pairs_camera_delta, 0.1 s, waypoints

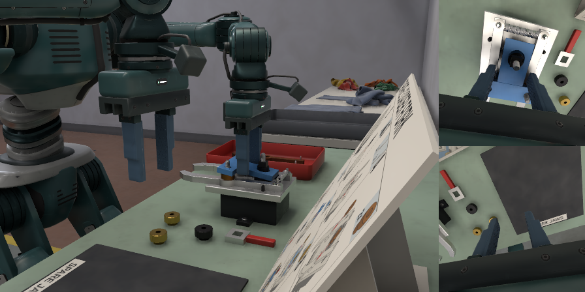R -86 25 501, 1 97 24, -54 21 -81, 41. L 54 32 725, 1 97 24, -41 22 -88, 51. Base. Camera 294, -2 -97 -24

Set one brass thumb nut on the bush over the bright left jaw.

R: position x=+1 y=-5 z=+22 rotation rx=+0.1 ry=-0.1 rz=-0.2 | L: position x=+1 y=-39 z=-6 rotation rx=-0.2 ry=-0.7 rz=-0.4 | base forward=-1 left=-1 turn_left=+0.0
